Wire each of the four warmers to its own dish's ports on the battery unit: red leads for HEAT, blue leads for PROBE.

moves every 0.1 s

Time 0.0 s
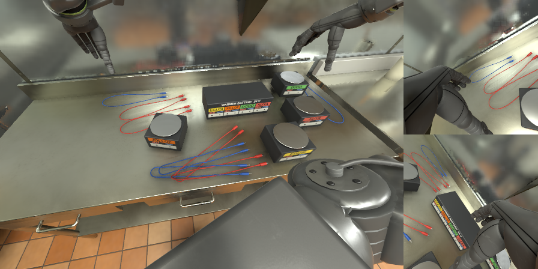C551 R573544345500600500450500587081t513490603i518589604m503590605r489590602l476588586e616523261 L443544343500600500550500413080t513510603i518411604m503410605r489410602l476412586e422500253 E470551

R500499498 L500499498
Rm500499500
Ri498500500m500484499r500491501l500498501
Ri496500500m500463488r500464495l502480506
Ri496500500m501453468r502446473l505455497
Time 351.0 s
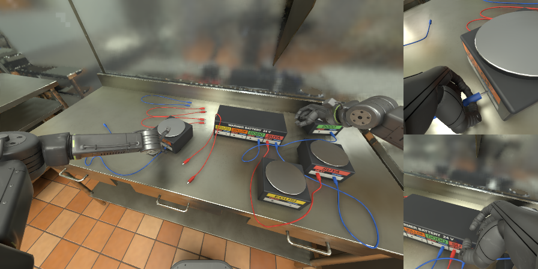C545 R592590354450584521535497594008t515524590i515554592m506536562r492534555l482533550e629554250 L458636355540590519580476445002t515472590i516454592m505462552r491464547l481465543e402564293 E500545

Lt502492496i502508495
Lt502490496i502509495
Lt502490496i502510494
Lt502489495i500512493
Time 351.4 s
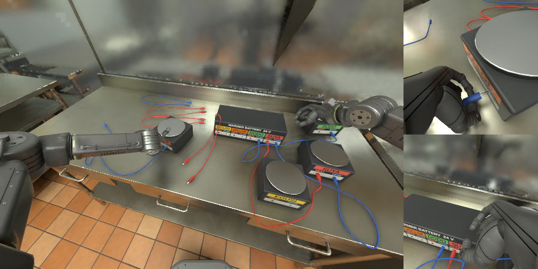C545 R592590354450584521535497594008t515524590i515554592m506536562r492534555l482533550e629554250 L458636355540590519580476445001t514471590i518454591m505462552r491464547l481465543e402564293 E500545

hold
L501499499t503489495
L498499497
L497500495500499500500
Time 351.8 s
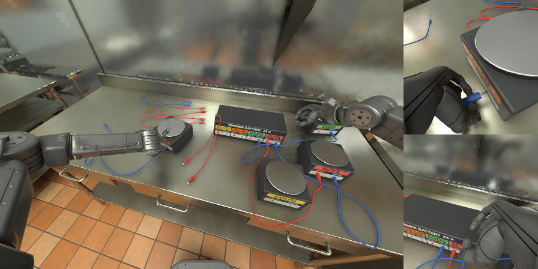C545 R592590354450584521535497594008t515524590i515554592m506536562r492534555l482533550e629554250 L458636355540590519580476445000t514471590i517455591m505462552r491464547l481465543e402564293 E500545

L498502495500497500500
L499503496500496500500t502492497i501508495
L499502497t502496499i500505498
hold
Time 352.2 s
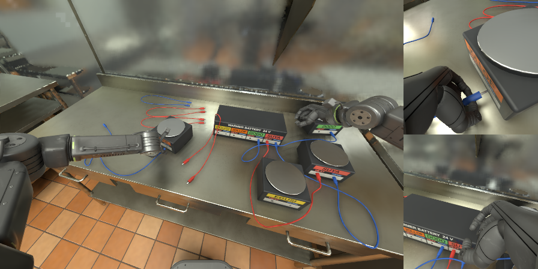C545 R592590354450584521535497594008t515524590i515554592m506536562r492534555l482533550e629554250 L458637354539590521582476447001t515472590i516455591m505462552r491464547l481465543e402564292 E500545

Lt501495498
Li501505497
hold
hold
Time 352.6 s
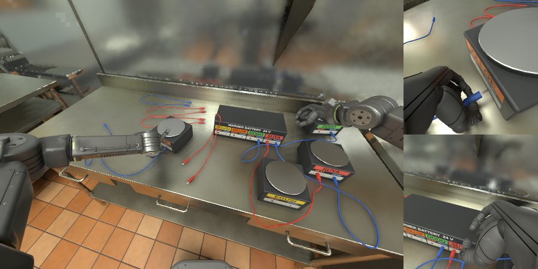C545 R592590354450584521535497594008t515524590i515554592m506536562r492534555l482533550e629554250 L457637354539590521582476448001t516472590i516454592m505462552r491464547l481465543e402564293 E500545

L498500498498504501500
L498500498497507501500
hold
L498499498499504501500
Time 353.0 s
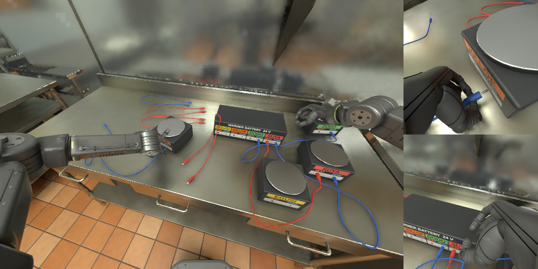C545 R592590354450584521535497594008t515524590i515554592m506536562r492534555l482533550e629554250 L457637353539590517579476444001t516472590i516454592m505462552r491464547l481465543e401564292 E500545

hold
hold
hold
L500500501
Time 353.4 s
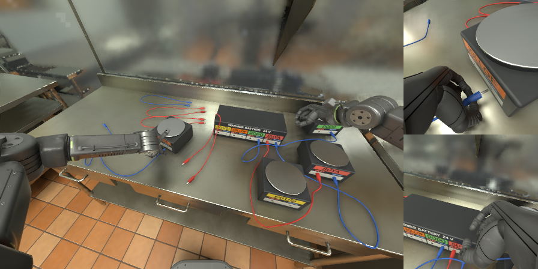C545 R592590354450584521535497594008t515524590i515554592m506536562r492534555l482533550e629554250 L457637353539591516579476443001t516472590i516454592m505462552r491464547l481465543e401564292 E500545

L501500502
L501500502
L502500502
L502500503
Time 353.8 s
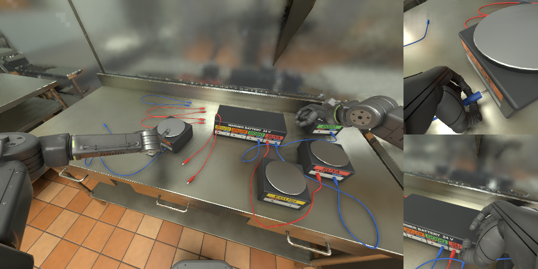C545 R592590354450584521535497594008t515524590i515554592m506536562r492534555l482533550e629554250 L458638354539591516579476443001t516472590i516454592m505462552r491464547l481465543e402564293 E500545

L502500503
L501499502
L501499502t501494498i501506496
L501499501t501493497i501507495e502497502
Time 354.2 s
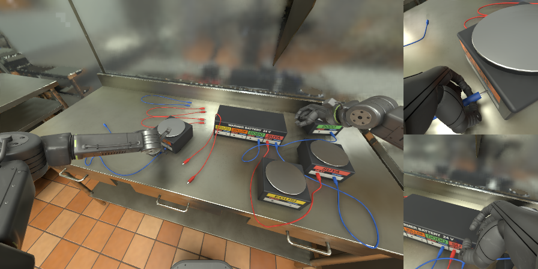C545 R592590354450584521535497594008t515524590i515554592m506536562r492534555l482533550e629554250 L458638355539591516579476443001t515472590i517454591m505462552r491464547l481465543e403564293 E500545

Lt502492497i501508495
Lt502490496i501509495
Lt502489495i501510494
Lt501489495i501510495
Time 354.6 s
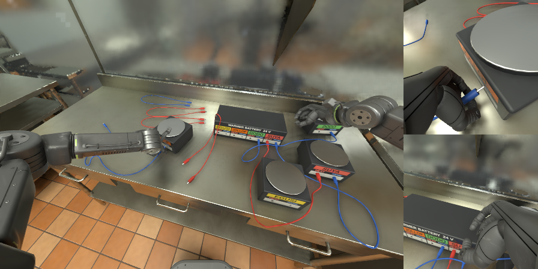C545 R592590354450584521535497594008t515524590i515554592m506536562r492534555l482533550e629554250 L458638355539591516579476443000t515468589i517459589m505461552r491464547l481465543e403563294 E500545

L497499497t500493496i501506497
L495499494t501492496i501507496
L496499494500498500500t501491496i501507496
L498498495500496500500t500495498i500504498
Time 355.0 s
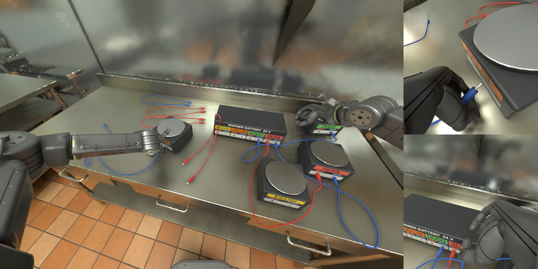C545 R592590354450584521535497594008t515524590i515554592m506536562r492534555l482533550e629554250 L457638354539591516579476444000t515467589i516459590m505462552r491464547l481465543e402563293 E500545

Lt500496499
Lt501495498
Lt501493497i501506497
Lt501492496i501507496
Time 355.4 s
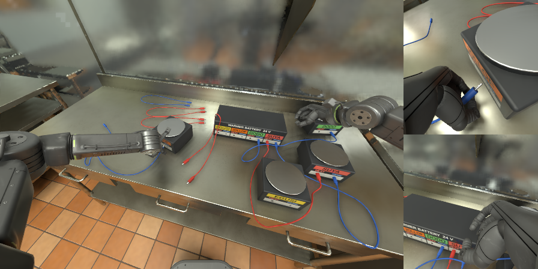C545 R592590354450584521535497594008t515524590i515554592m506536562r492534555l482533550e629554250 L457637354538591517581476446000t515467590i516459591m505462552r491464547l481465543e402563293 E500545

Lt501491495i502508495
Lt501489494i501509494
Li502510493
L497499496t501493497i501506497m500500499r500499498l500499499
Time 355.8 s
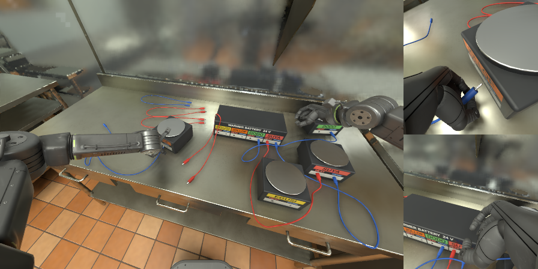C545 R592590354450584521535497594008t515524590i515554592m506536562r492534555l482533550e629554250 L457637354538591517581476446000t514467590i516459591m505462552r491464547l481465543e402563293 E500545

L496499493t500498499i500501499
L494499491m500501502r500500501l501500501
L495500492t500499499i500500499m500501504r500501503l501501502
L496500494m500501504r500501504l501501503
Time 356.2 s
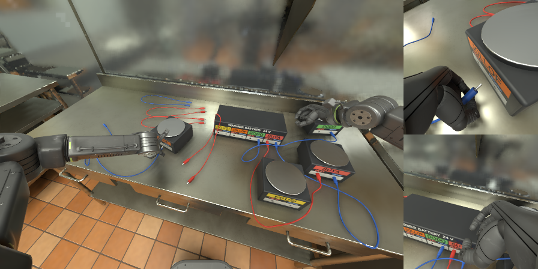C545 R592590354450584521535497594008t515524590i515554592m506536562r492534555l482533550e629554250 L456637352538591517581476446000t514467590i516458591m505463554r492464548l482465543e401563292 E500545

Lt501497498i501503498m500501503r500501503l500501503
Lt501494496i501507496m500500501r500500501l500500501
Lt501495497i501506497m500500499r500500499l500500499
Lt501493497i501507497m500499498r500499498
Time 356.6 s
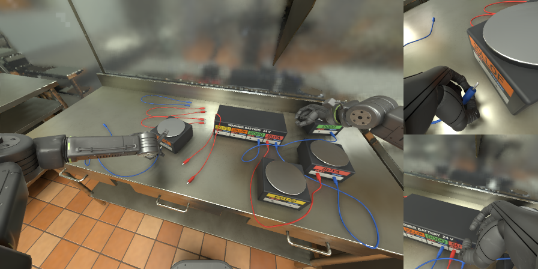C545 R592590354450584521535497594008t515524590i515554592m506536562r492534555l482533550e629554250 L456637351538591517581476446000t514467590i518459590m505463555r492465550l482466545e400563291 E500545

Lt501492497i500507496
L499498499t501494498i500505497r500499498l500499499
L499486499i501504497m500500499
L499470499
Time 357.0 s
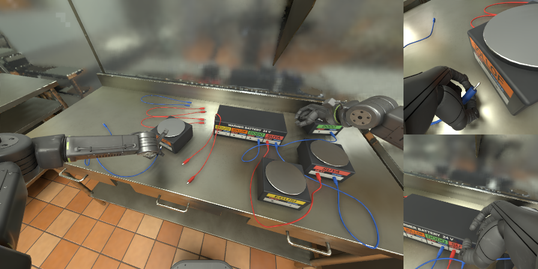C545 R592590354450584521535497594008t515524590i515554592m506536562r492534555l482533550e629554250 L456635351538591517581476446000t514466590i518459591m505462553r492463547l481465543e400563291 E500545

L499450499500501500500e493476496
Re500499502 L498435499500503500500t501494497i499505497e492461494
L496436500502513501500t502492496i500506496e488458489
L493447500503526503500t502491495i500507495e483467482
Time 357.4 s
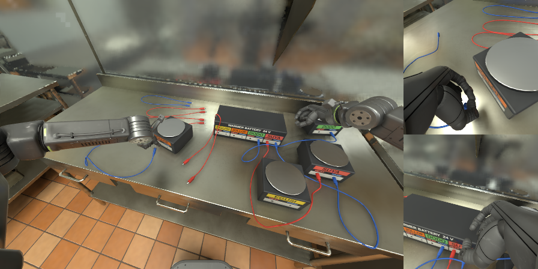C545 R592591354450584521535497594008t515524590i515554592m506536562r492534555l482533550e629554250 L455620351539591517579477443000t514466590i517459591m505462553r492463547l481465543e397554289 E500545

L490464501504536503500t502490494i501508494e478485476
L487477501505541503500t503489493i502510493
L486487501506543503500t503489494i502509493r500500499l500500499
L486493501507543502500t502495497i501504497m500499498r500499498l500499498
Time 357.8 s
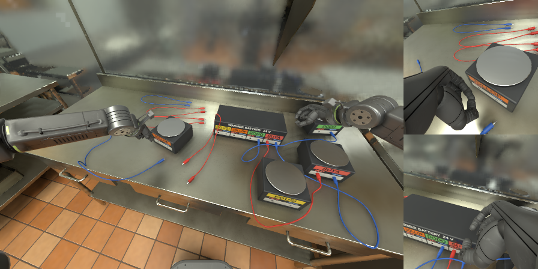C545 R592590354450584521535497594008t515524590i515554592m506536562r492534555l482533550e629554250 L452610352540592504550482415000t513466590i516459591m505462553r492463547l481465543e390549281 E500545

L487497501507544501500t501499499i500501499m500499499r500500499l500500499
L487499501507544500500m500500502r500501502l501501501
L487501501507544499500i500501499m500501504r500502503l501502503
L486503501508543498500m500501504r500501503l501501503
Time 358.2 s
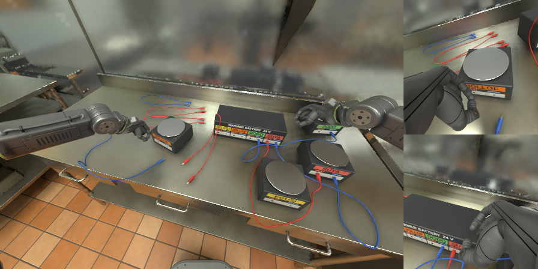C545 R592590354450584521535497594008t515524590i515554592m506536562r492534555l482533550e629554250 L448610352537592489498489401000t514467590i516458591m505463554r492465548l482466544e385551275 E500545

L487509502508543497500m500501503r500501502
L487517501508542497500r500500502l500500502
L489533501507538497500
L491549500506531497500m500500501r500500501e511532513
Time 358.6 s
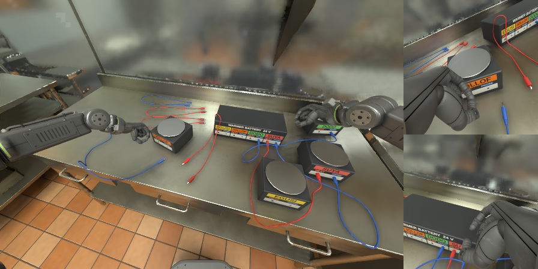C545 R592590354450584521535497594008t515524590i515554592m506536562r492534555l482533550e629554250 L445615352534592481460496409000t514467590i516458591m505463556r492465550l482466546e385557275 E500545

L495560500504521497500e514534515
L497563499e514533513
L499556498
L499545498
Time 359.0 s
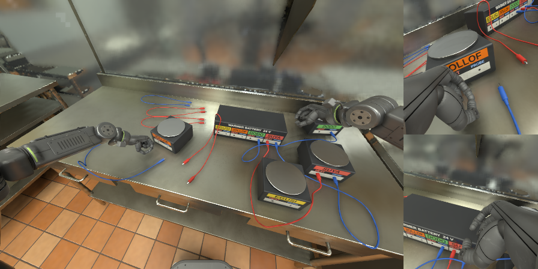C545 R592590354450584521535497594008t515524590i515554592m506536562r492534555l482533550e629554250 L443633352533592478444500417000t514467590i516458591m505463557r492465551l482466546e389567279 E500545

L500529498
L500516498
hold
hold
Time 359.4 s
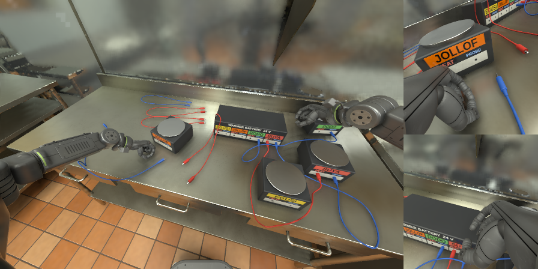C545 R592590354450584521535497594008t515524590i515554592m506536562r492534555l482533550e629554250 L443641352533592478444500417000t514467590i516458591m505463557r492465551l482466546e391571280 E500545

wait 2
Lt500500499i500500499
Lt500509503i499490502m500500502r500500501l500500501
Lt498519503i497477502r500502503l501501502
Lt498523502i497473501l500501503
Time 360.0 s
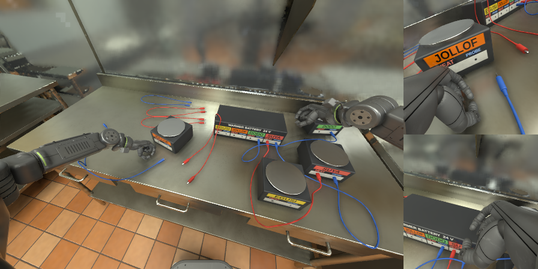C545 R592590354450584521535497594008t515524590i515554592m506536562r492534555l482533550e629554250 L443641352532592478444500417006t513475592i515448593m505463559r492466552l482466547e391571280 E500545

Lm500500504r500501504l501501502
Lt500509498r500500502
Ll500500501
Li500500499l500500501
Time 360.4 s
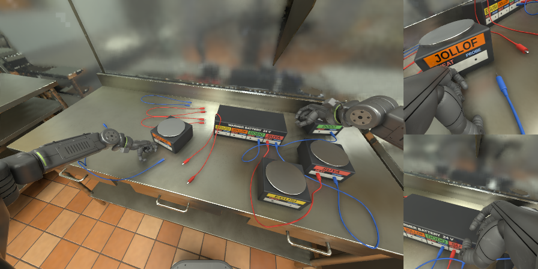C545 R592590354450584521535497594008t515524590i515554592m506536562r492534555l482533550e629554250 L443641352532592478444500417033t513492591i513429592m505463562r492467555l482467549e391571280 E500545

Lt500500499
hold
L499498499t500499500
L499496499
L500493499
L500486499
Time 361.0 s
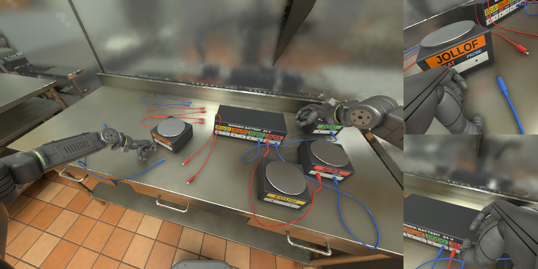C545 R592590354450584521535497594008t515524590i515554592m506536562r492534555l482533550e629554250 L443640352532592478444500417032t512491591i513430591m505463562r492467555l482467550e390570280 E500545

L500481499
L500477499
L500478499
hold
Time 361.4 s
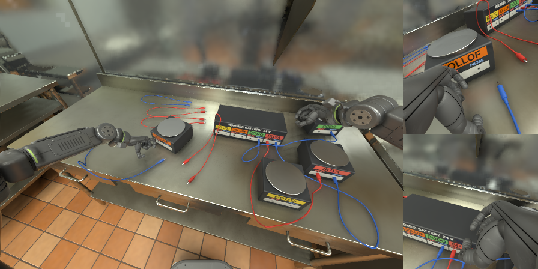C545 R592590354450584521535497594008t515524590i515554592m506536562r492534555l482533550e629554250 L443633352532592478444500417032t512491591i513430591m505463562r492467555l482467550e389568279 E500545

hold
L500497499
hold
hold
L494504503495500499500t501499499i500502500
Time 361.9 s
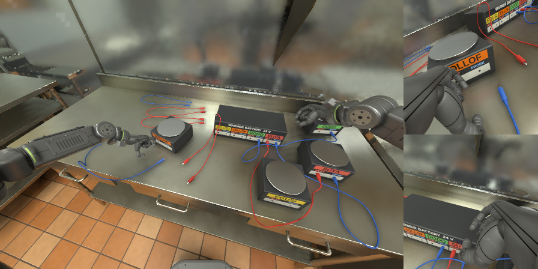C545 R592590354450584521535497594008t515524590i515554592m506536562r492534555l482533550e629554250 L443632352532592478444500417032t512491591i513430591m505463562r492467555l482467550e389567279 E500545

L490508506492500497500t501493499i500508500
L490508505492500497500t501489499i501512500
L494505503t501488500i501512500
Lt500495501i500501500
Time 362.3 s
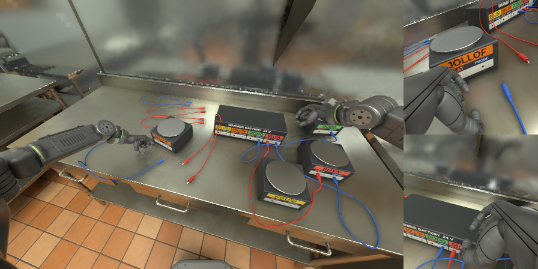C545 R592590354450584521535497594008t515524590i515554592m506536562r492534555l482533550e629554250 L441635353535589471444495418017t514481590i514441591m505463562r492467555l482467550e391569281 E500545

Lt500499499i500502499m500500499r500499499l500500499
Lt500504500i500503500m499500500r500499500l500500501
Lt500500499l500500501
Lt500497500r500500501l500500501
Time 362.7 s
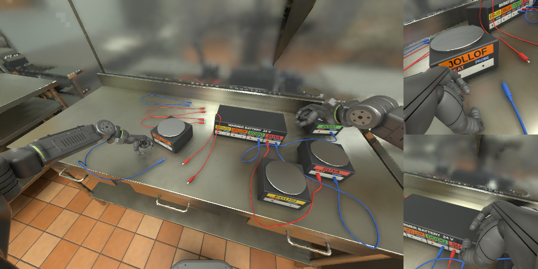C545 R592590354450584521535497594008t515524590i515554592m506536562r492534555l482533550e629554250 L441635354535589471444495418015t514481590i514444591m505463562r492466555l482467550e391569281 E500545

Lt501496500
L500498499t500499500i500502500m501500500
L500485499i500501500e499490502
L500471498500499500500t500499499i500502499
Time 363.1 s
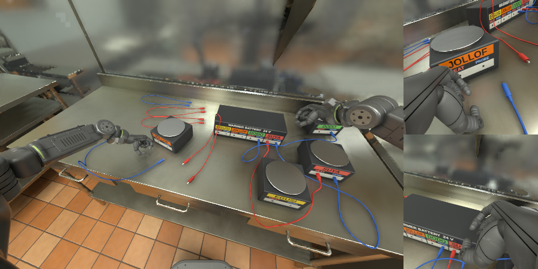C545 R592590354450584521535497594008t515524590i515554592m506536562r492534555l482533550e629554250 L441634354535589471444495418011t514479590i514445592m505464562r492466556l482467550e391569281 E500545

L502464495500491500500t501494498i501506497m500500498r500500498l500500498
L504466492500481500500t500499500i500501500m499500500r499500500l500500499
L508476488500470500500t500500501i499498501m500500501
L510486485500463500500i499496502r500500501
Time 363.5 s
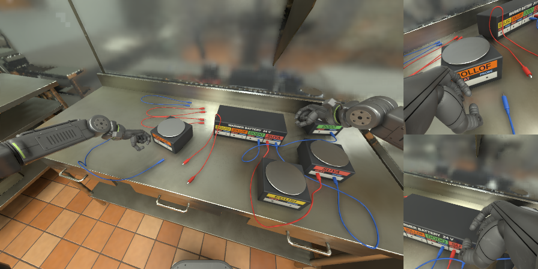C545 R592590354450584521535497594008t515524590i515554592m506536562r492534555l482533550e629554250 L442624352538589477458494409008t514476590i515447591m505464562r491466555l482467549e386561277 E500545

L512493484500460499500
L514495483500461498500l501500501
L515497484501461498500
L514499484501459498500
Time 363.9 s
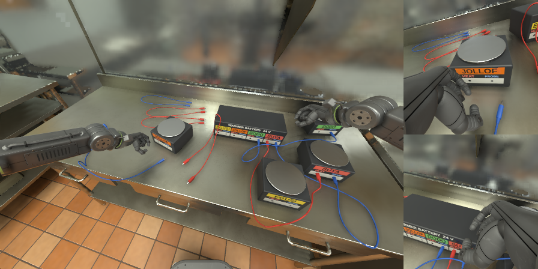C545 R592590354450584521535497594008t515524590i515554592m506536562r492534555l482533550e629554250 L445623348543590491494493400010t514477590i514445592m506464563r492466555l482467550e383555271 E500545

L513502486502457499500
L513505487502456499500
L512511488503458499500
L512519489503462499500
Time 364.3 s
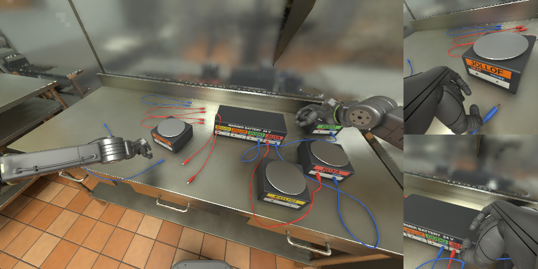C545 R592590354450584521535497594008t515524590i515554592m506536562r492534555l482533550e629554250 L450625344543589514543493410010t514477590i514445592m506464563r492466556l482467550e384561273 E500545

L509525491502471500500
L505529494501482500500
L502525496
hold
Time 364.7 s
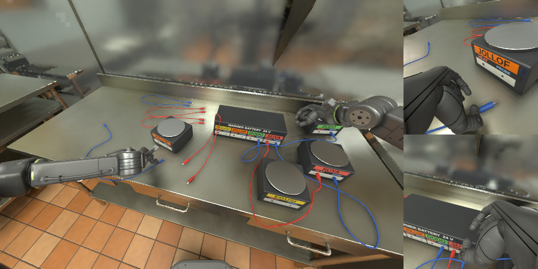C545 R592590354450584521535497594008t515524590i515554592m506536562r492534555l482533550e629554250 L452632342538589525564495423010t514477590i514445592m506464563r492466556l482467550e388568278 E500545

hold
hold
hold
hold
L499483500
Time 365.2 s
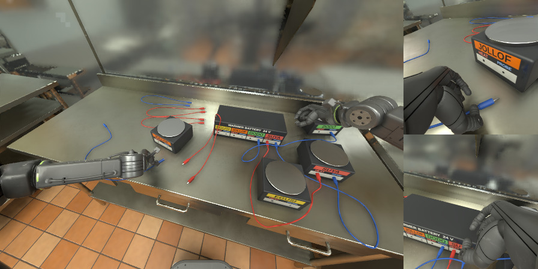C545 R592590354450584521535497594008t515524590i515554592m506536562r492534555l482533550e629554250 L452635342538589526565495424010t514477590i514445592m506464563r492466556l482467550e389569278 E500545

L497464500e494481497
L489442502501503500500
L480430505502505500500
L465428510503510499500
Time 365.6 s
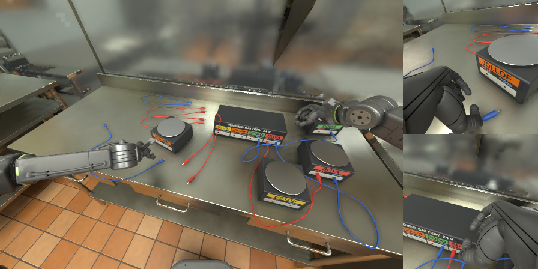C545 R592590354450584521535497594008t515524590i515554592m506536562r492534555l482533550e629554250 L449620343538589526564495423010t514477590i514445592m506464563r492466556l482467550e385562275 E500545

L451434515504513498500
L436449520505517497500
L428462522506520497500
L429466522507519497500
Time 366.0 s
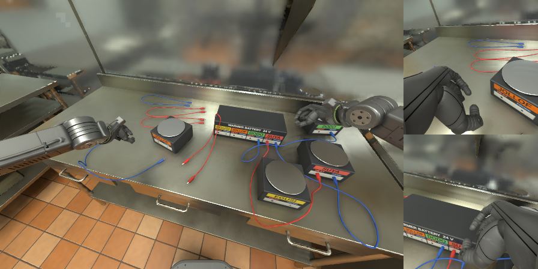C545 R592590354450584521535497594008t515524590i515554592m506536562r492534555l482533550e629554250 L433603349544587522550497413010t514477590i514445592m506464563r492466556l482467550e377556260 E500545

L436464520507517497500
L450465516506513498500
L463470511505509498500
L478480506
